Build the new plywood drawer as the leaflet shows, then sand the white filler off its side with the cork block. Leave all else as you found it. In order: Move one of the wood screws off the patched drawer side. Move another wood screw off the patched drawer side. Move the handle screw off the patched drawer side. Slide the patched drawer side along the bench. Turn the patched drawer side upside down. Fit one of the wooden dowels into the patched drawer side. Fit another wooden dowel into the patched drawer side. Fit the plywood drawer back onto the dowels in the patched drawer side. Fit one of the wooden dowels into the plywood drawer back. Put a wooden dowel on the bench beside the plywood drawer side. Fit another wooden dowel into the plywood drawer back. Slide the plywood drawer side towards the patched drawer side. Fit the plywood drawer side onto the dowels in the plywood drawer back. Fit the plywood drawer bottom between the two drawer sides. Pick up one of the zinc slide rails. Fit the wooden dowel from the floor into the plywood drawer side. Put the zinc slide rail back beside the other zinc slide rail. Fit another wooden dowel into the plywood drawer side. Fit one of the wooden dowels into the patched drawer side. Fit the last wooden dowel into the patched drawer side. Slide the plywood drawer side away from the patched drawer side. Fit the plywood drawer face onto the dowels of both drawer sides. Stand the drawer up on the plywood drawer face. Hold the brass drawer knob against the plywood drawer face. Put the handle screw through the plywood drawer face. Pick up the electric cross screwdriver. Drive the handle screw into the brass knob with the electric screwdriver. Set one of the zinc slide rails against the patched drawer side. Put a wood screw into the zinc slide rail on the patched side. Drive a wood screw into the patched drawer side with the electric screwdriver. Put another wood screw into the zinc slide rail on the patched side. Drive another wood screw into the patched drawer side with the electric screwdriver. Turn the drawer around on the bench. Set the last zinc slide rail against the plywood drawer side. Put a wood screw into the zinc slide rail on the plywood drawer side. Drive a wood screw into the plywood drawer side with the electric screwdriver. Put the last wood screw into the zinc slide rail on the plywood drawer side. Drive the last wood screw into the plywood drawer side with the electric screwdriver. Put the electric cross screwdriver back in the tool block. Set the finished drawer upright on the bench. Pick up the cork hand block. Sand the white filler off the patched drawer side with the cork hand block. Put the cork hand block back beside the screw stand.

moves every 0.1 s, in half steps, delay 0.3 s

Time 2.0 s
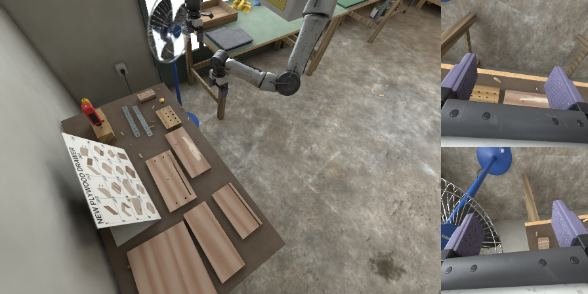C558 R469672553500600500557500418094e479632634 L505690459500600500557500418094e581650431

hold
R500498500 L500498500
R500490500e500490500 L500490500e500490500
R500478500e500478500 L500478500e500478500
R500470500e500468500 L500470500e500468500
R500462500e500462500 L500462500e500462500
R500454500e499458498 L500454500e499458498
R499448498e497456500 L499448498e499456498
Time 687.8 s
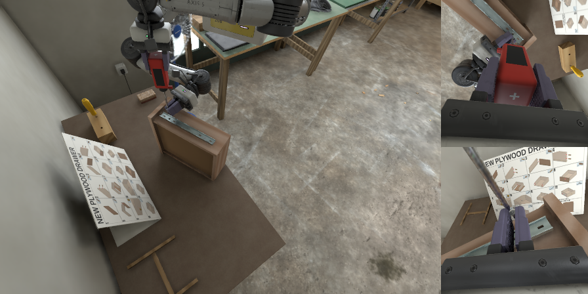C558 R457648382434519428429515569007e415636453 L458597380498599485400498497042e539561392

R500500500 L497504500
hold
hold
hold
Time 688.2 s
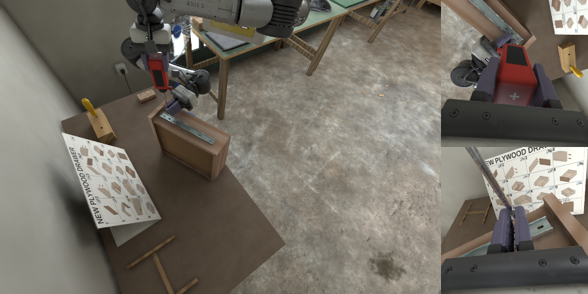C558 R457648382434520428429515569007e415636453 L457598380498599486400498496042e539561392

L502500499500496500500
L502500499500490500500
L502502499499488498500
L500502500499490498500
L500502500499490498500
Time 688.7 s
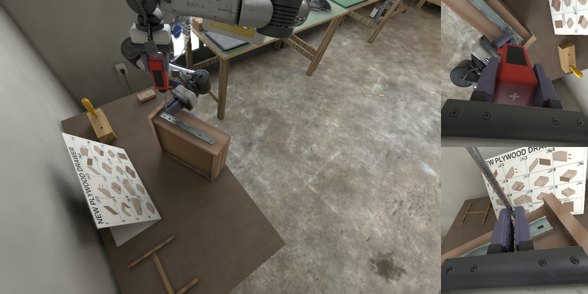C558 R457648382434520428429515569007e415636453 L457598380498599486400497495042e539562392

L502502499499490498500
hold
hold
hold
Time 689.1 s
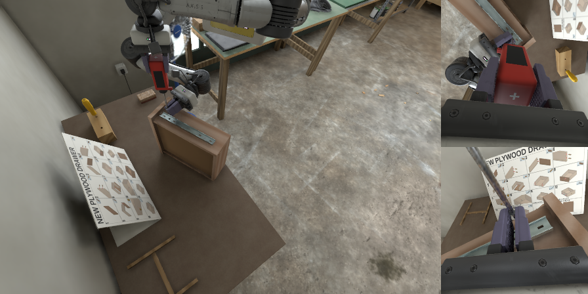C558 R457648382434520428429515569007e415636453 L457599380499599486401498487042e539562392

L500494500
R500498500501500502500 L500490500
R498500501507498510500
R497500502515496517500
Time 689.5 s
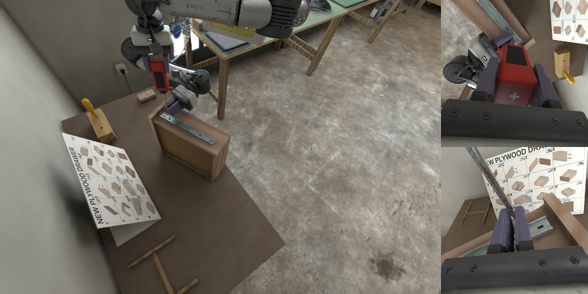C558 R457648382434520428429515569007e415636453 L457599380500599486401498485042e539562392

R496500501512496513500
hold
hold
hold
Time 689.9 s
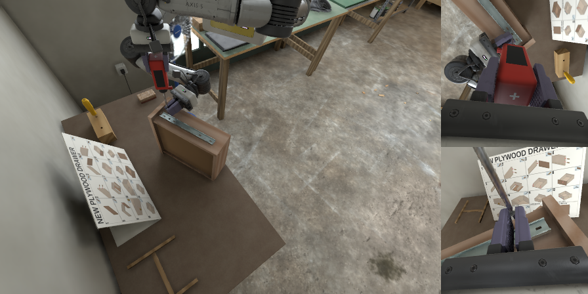C558 R457648382434519428428510568007e414634453 L457598380500599486401498485042e538562392

L502500499499494498500
R500500500 L500502497499492498500
L500502497499494498500
L500500500
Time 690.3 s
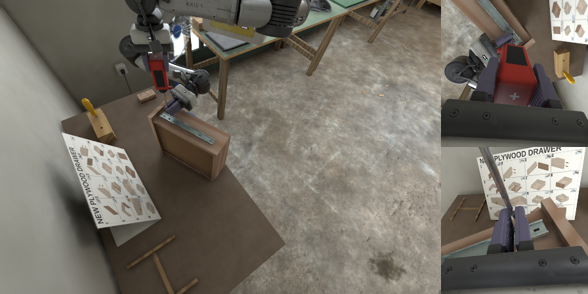C558 R456648382434520427427504568007e414634452 L457598380500599486401498485042e538561392

hold
hold
L502500499500484500500
L503500498500468500500
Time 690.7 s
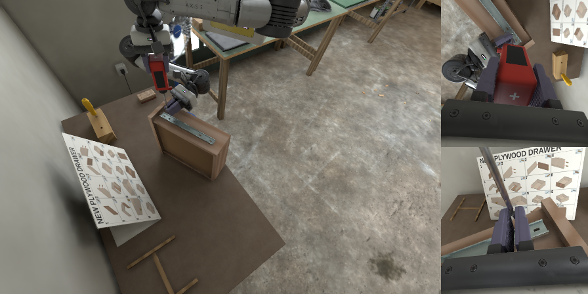C558 R456648382434520427427504568007e414634452 L457599380500599486402498481042e538562392

L504500499500454497500e490494507
L503498500500444497500
L504498502500438497500e485490511
L504500502499438498500
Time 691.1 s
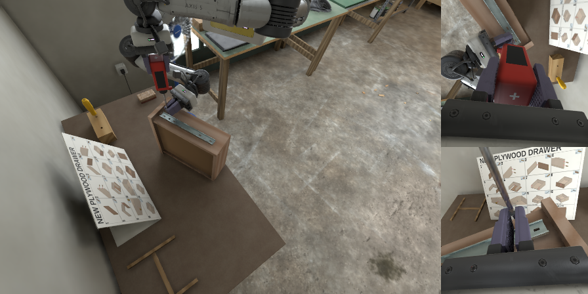C558 R456648382434520427427504568007e414634452 L458599380502599486405498470042e538562392

L504498502500438497500
L503500500500442497500
L503500500498464497500
hold
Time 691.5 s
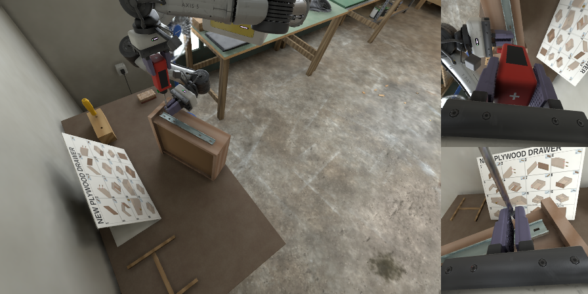C558 R456648382434520427427504568007e414634452 L458599380508599490427499432042e536560394

L502498499499498498500
hold
L499498498498496497500
L500498500498474497500e498494507
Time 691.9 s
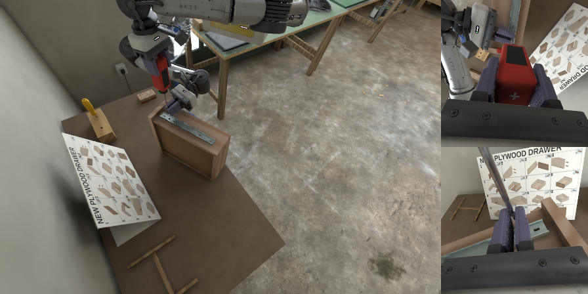C558 R456648382434520427426504568007e414634452 L459599381511599493449500414042e534561394

L503500500499452498500
L503500500499440498500e499494506
L501500502499436498500
L501498504498436497500
